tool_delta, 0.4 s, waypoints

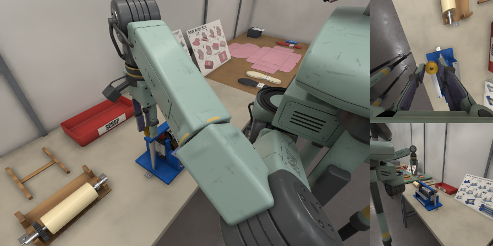R -82 329 368, 0 100 1, -62 0 78, 28. Base. Camera 1385, 2 65 76, 100 -3 0

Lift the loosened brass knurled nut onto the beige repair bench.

R526450549501500593492 B500500500
